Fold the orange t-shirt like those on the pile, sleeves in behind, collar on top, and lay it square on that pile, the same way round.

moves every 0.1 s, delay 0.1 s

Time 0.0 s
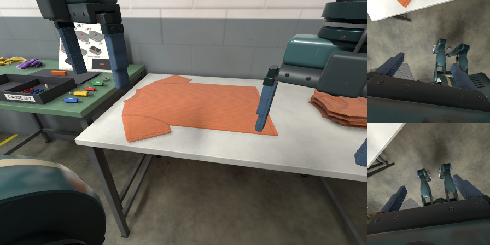C533 R543538297500600500582500442110e593495242 L464523320500600501581500442110e402490285 E535533

hold
R504499495
R511498487
R518497479
R521497475
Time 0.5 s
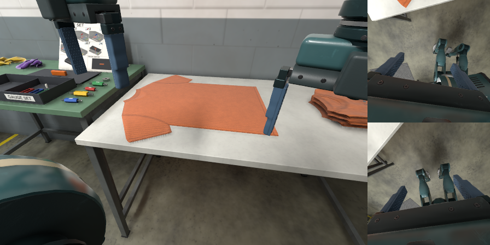C533 R546537293500600500582500442110e596495240 L464523320500600501581500442110e402490285 E535533

R523497472
R525496469e521502468
R528496466e521503464
R529496465e521507463
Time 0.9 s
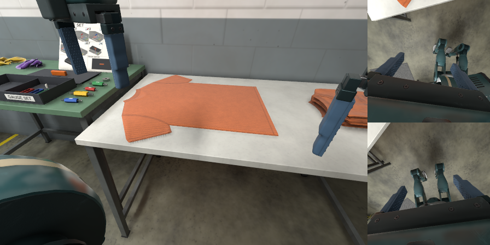C533 R556536280500600501581501442110e605497228 L464523320500600501581500442110e402490285 E535533

R530495464e520510461
R531495463e518513460
R532496462e516515459
R532496462e514516459
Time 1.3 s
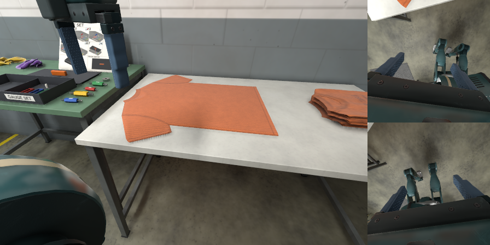C533 R570534264499600501582501442110e614501210 L464522320500600501581500442110e402490285 E535533

R531495462e511517460
R530495463e508519462
R529495465e504517463
R528495467e496508457
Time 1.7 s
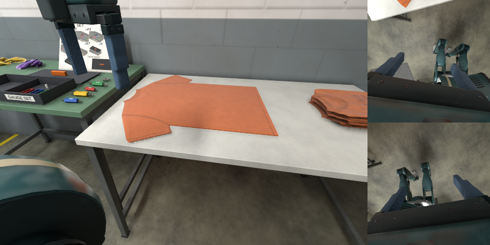C533 R583532247499600501582501442110e619509192 L464523320500600501581500442110e402490285 E535533

R525496470e489500454
R523496472e485497457
R521497475e483496462
R516498481e486497472
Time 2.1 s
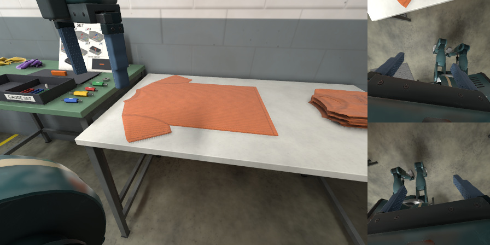C533 R594530234499600501582501442110e615511173 L464523320500600501581500442110e402490285 E535533

R509498490e492498486
hold
hold
hold
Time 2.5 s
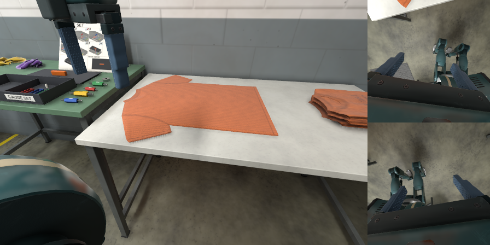C533 R597530230499600501582501442110e612510165 L464523320500600501581500442110e402490285 E535533

hold
E492499
E468496
E435491
E407487
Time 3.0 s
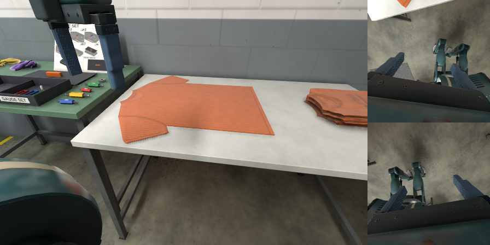C532 R597530234499600500584501446110e614510170 L461523319500600501583500445110e400490281 E533533

E393486
E399487
E424490
hold
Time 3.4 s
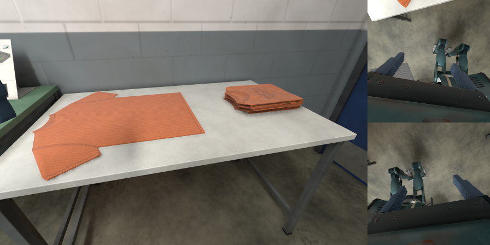C529 R586531273499600500599501484110e628512221 L427524295500600501599500484110e386491236 E509530

hold
hold
hold
hold
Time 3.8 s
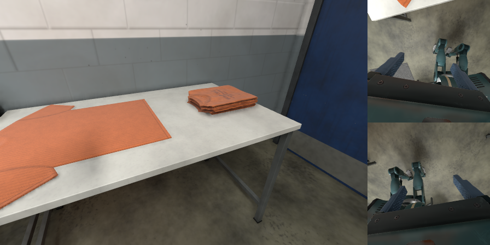C528 R578532285499600500600501499110e627512240 L418524283500600501600500499110e386492219 E500529

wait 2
E502507
E508529
E517561
E526592
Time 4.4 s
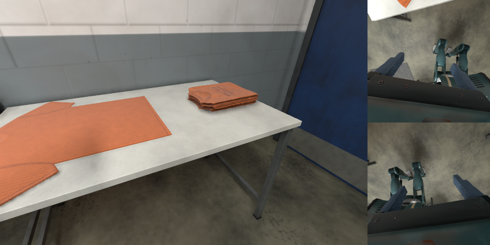C530 R579531284499600500600501498110e627511239 L418524284500600501600500498110e386491220 E501531

E532612
E533614
E528598
E519566
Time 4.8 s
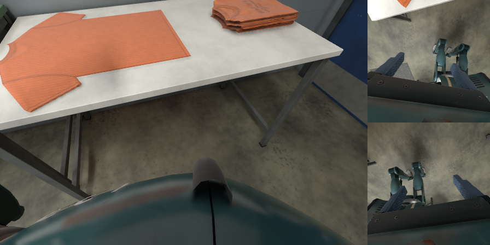C555 R585522279499600500599501486110e628502228 L426515299500600501599500485110e386482239 E508556

hold
hold
hold
hold
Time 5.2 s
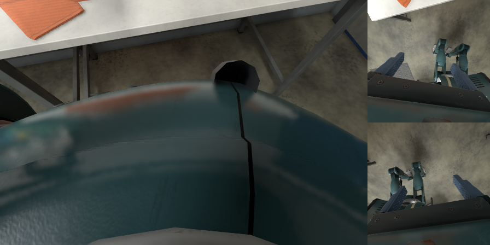C568 R588518278499600500598501480110e627499224 L430511308500600501598500479110e387478251 E511568

hold
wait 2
R500498500 L500498500
R500494500e500494500 L500494500e500494500
R500489500e500488500 L500489500e500488500
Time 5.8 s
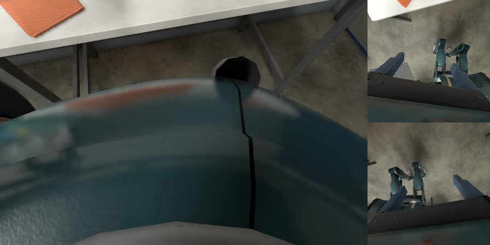C568 R588518278499600500598501479110e627499224 L431511308500600501598500479110e387478251 E511569

R500484500e500483500 L500484500e500483500
R500479500e500480500 L500479500e500480500
R500474500e499476500 L500474500e501478500
R500476500e499477500 L500476500e501478500
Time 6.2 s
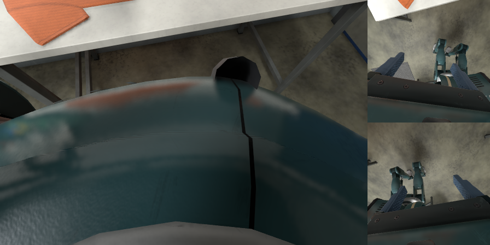C568 R588517278499600500598501479110e627499224 L431510308500600501598500479110e387479251 E511569

R500479500e500479500 L500479500e500479500
R500480500e500480500 L500480500e500480500
R500480500e500481500 L500480500e500481500
R500481500e500481500 L500481500e500481500
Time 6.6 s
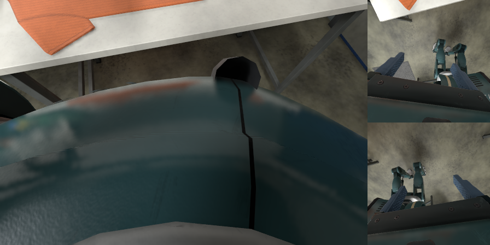C568 R588517278499600500598501479110e627499224 L431509308500600501598500479110e388479251 E511569

R500481500e500480500 L500481500e500480500
R500481500e500480500 L500481500e499480500
R500480500e500480500 L500480500e500480500
R500480500e500480501 L500479500e500480500
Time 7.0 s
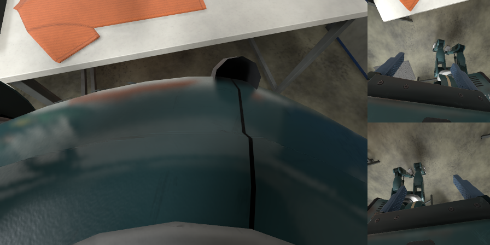C568 R588517278499600500598501479110e627499224 L431510308500600501598500479110e388479251 E511569

R500479500e500480500 L500479500e500480500
R500480500e500480500 L500480500e500480500
R500481500e500480500 L500481500e500480500
R500480500e500480500 L500481500e500480500
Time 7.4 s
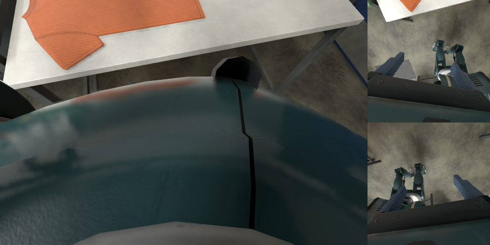C568 R588517278499600500598501479110e627499224 L431509308500600501598500479110e388479251 E511569

R500480500e500480500 L500481500e500480500
R500481500e500480500 L500481500e500480500
R500481500e500480500 L500480500e500480500
R500483500e501482500 L500482500e499481500
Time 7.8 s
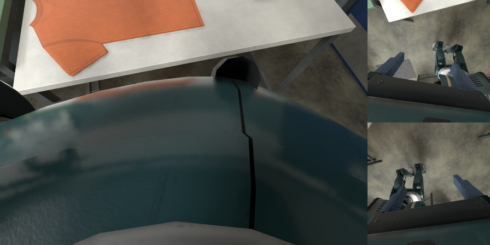C568 R588517278499600500598501479110e627499224 L431510308500600501598500479110e388479251 E511569

R500487500e502484500 L500487500e498483500
R500493500e501490500 L500493500e498490500
hold
R500499500
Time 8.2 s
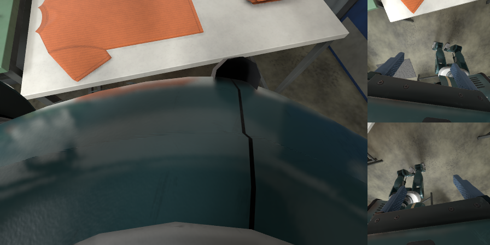C568 R588519278499600500598501479110e627499224 L431512308500600501598500479110e387479251 E511569

hold
hold
hold
B502500502
B509502509
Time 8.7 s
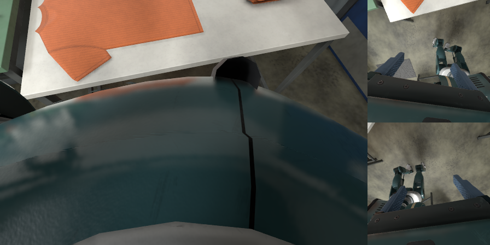C568 R588518278499600500598501479110e627499224 L431511308500600501598500479110e387478251 E511569

B520506520
B533510531
B543513541
B551516550
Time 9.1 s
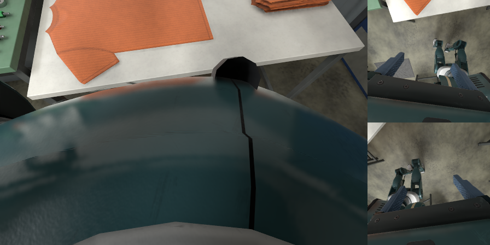C568 R588518278499600501598501479110e627499219 L431511308500600501598500479110e387478251 E511569

B556518555
B560519558
B560519559
B558519557
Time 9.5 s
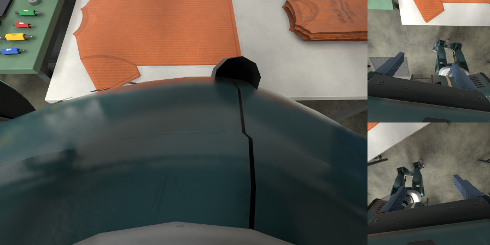C568 R588518278499600500598501479110e627499217 L431511308500600501598500479110e387478250 E511569

B553517552
B547515546
B538512538
B527508527
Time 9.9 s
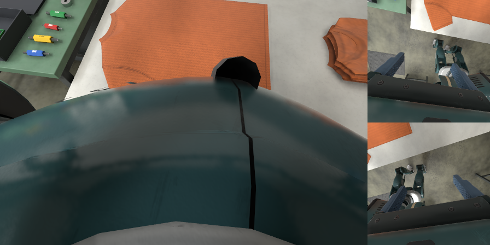C568 R588518278499600500598501479110e627499219 L431511308500600501598500479110e387478250 E511569

B516504516
L500499497
hold
hold
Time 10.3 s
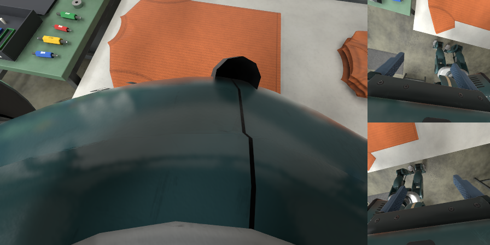C568 R588518278499600500598501479110e627499224 L431511308500600501598500479110e387478251 E511569

hold
hold
hold
hold
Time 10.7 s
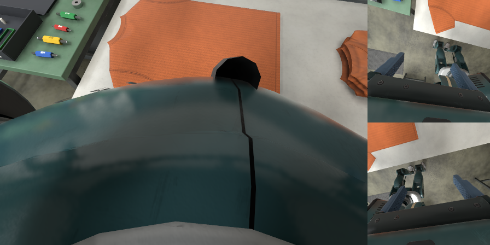C568 R588518278499600500598501479110e627499224 L430511308500600501598500479110e387479251 E511569

hold
E488486
E465460
E440432
E428418
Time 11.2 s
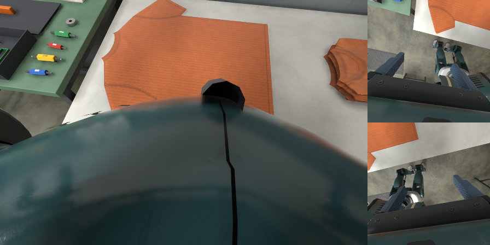C563 R584520283499600500599501487110e628500232 L425513300500600501599500487110e386480240 E507563

E435426
E458452
hold
hold
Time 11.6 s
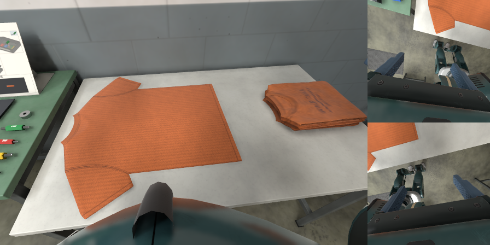C546 R570525298499600500599501513110e624505260 L411518275500600501599500512110e388485207 E492547

hold
hold
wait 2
R499507502500503500497 L501507501500497500497
R497513505500506500494e502509507 L503514502500494500494
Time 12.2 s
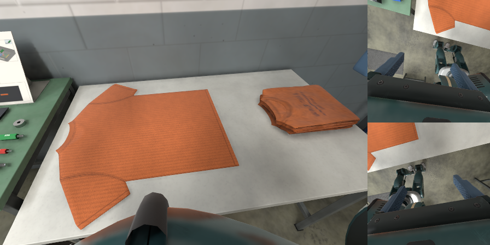C545 R569525299499600500599501514110e624505262 L410518273500600501599500514110e389485205 E491546

R496517507500507500500e502511510 L503518503500493500500
R496519507500508500496e502511509 L503520503500492500496
R495520507500509500500e502511508 L504522503500491500500
R495522507500509500497e502511508 L505524503500490500497
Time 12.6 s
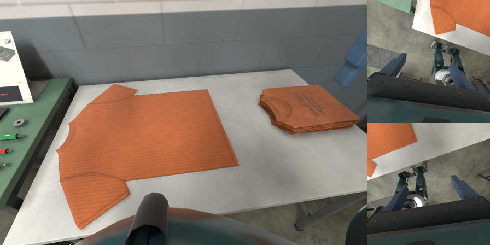C545 R567532301500600500600500504100e625509265 L411525274500600500597500524100e388486204 E491546

R495524509500510500500 L505525503500490500500
R495525509500511500497 L505527503500490500497e496503504
R494526509501512500500 L505529504500489500500e496503506
R493527510501512500497 L505529504500488500497e499499507
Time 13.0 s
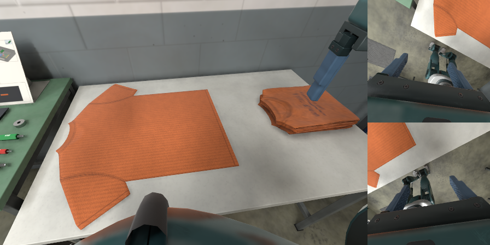C545 R565543305500600499599500488094e625513268 L413537276499600500592501538094e388486206 E491546

R494528511500512501500 L506530504500487500500e501496507
R494529510500512501497 L506531505500487500497e497499510
R493530510500513500500 L506532505501487500500e496500513
R493531511500513500497 L506533505501487499497e494501515
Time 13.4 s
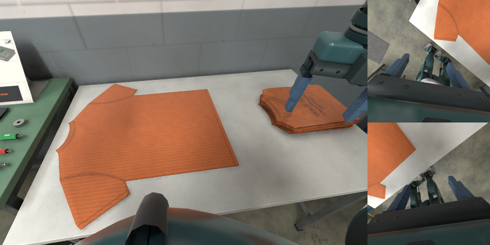C545 R562555310499600500595501470088e625515270 L416550278499600500583501556088e387485210 E491546

R493531512501514500500 L506534504500487500500e496499518
R493532512501514500496e496507512 L506534504500486500496e496500521
R493532512500514501500 L506534505500486500500e498498524
R492532511500514501497 L507535505500486500497e497499528
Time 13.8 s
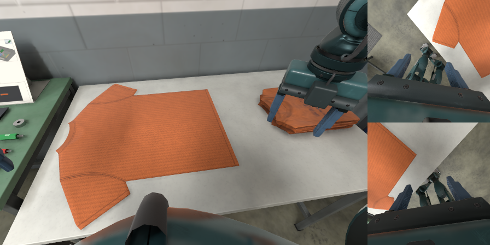C545 R559569315500600500587500450081e623516275 L418565280499600500570500572081e386485218 E491546

R492532512500514500500e494508515 L507535505500486500500e495503529
R493532512500514500497e494513517 L506534505501486499497e493509529
R493532512500514500500 L506534505501486500500e493510531
R492532512501514500497 L507534504500486500497e493513533
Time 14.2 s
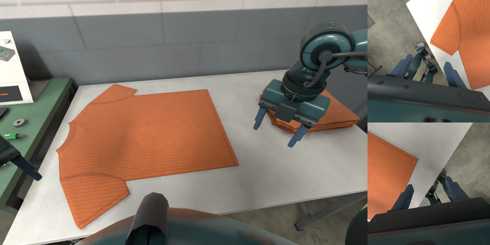C545 R556584320500600499574500433075e620519282 L421581282500600500553500585075e384486231 E491546

R493531511501513500500 L506534504500486500500e495515533
R493530511500513501497 L505533505500486500497e494518531
R493530511500513501500e492514515 L506532505500486500500e498515533
R493530511501513500497e492517515 L506531505501487500497e499517531
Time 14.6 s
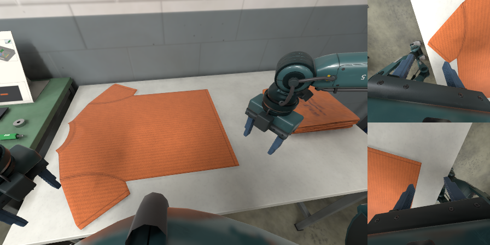C545 R553598325500600500559500419069e616521290 L424596285499600499534501594069e382492246 E491546

R494529510501513500500 L505530504501488500500e497521527
R494527510500512500496 L505530504500487499496e494527522
R494526509500511500500 L504528504500488500500e497526521
R494526509500511500497 L504527504500489500497e501521522
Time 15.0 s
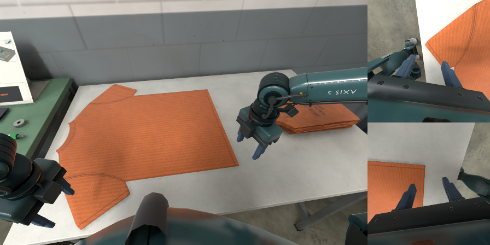C545 R550611330500600500542500409062e611528297 L426610287500600500515500599062e381502259 E491546

R494524509500511501500 L505525503500489500500
R495522508500510501497 L504524503501490500497
R496521507500509500500 L503523503501491500500
R496519507501508500497 L504520503500492500497
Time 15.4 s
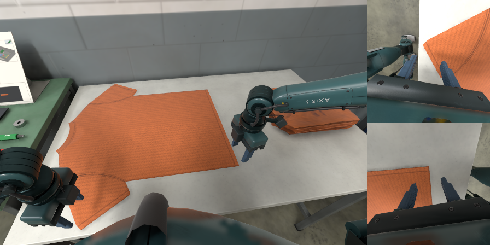C545 R548622334500600500526500404056e606532302 L428621288500600500499500600056e382511269 E491546

R496517507501507500500 L503518503500492500500
R496514505500506500500 L503515502500493500500
R497509503500504500500 L501509501
L500503500
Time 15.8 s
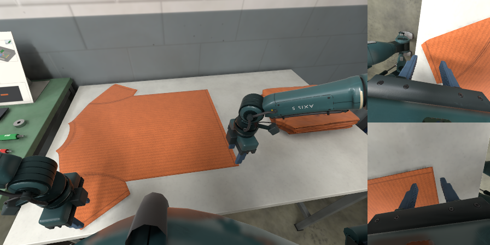C545 R546630336500600500515500401053e602536305 L430630290500600500487500599053e383518274 E491546

hold
hold
hold
L501491503
L503482506
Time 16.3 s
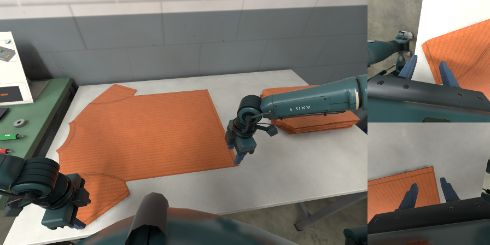C545 R546630337500600500514500401053e602536305 L430630290500600500486500599053e383519274 E491546

L504475508
L504472509
L504469510
L504468511
